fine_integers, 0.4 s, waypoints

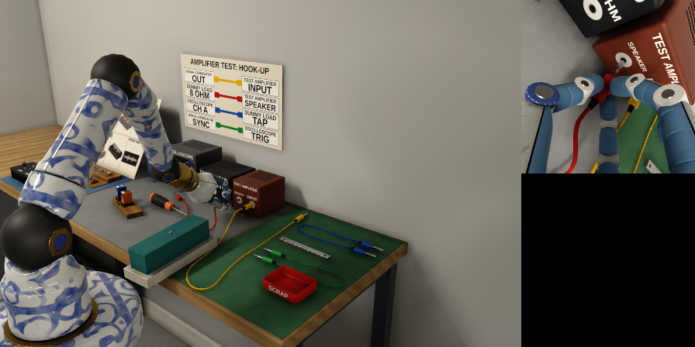R 599 327 56, 77 18 -61, 50 -78 39, 10, tips 0 -14 146, 9 6 144, -13 8 146. Base. Camera -19 -836 631, 50 79 -35, 84 -54 -1
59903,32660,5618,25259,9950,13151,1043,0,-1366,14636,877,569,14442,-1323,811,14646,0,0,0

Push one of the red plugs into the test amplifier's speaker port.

60397,32606,5364,25254,9950,13157,0,0,-1030,14417,890,547,14388,-995,399,14429,-58,82,1
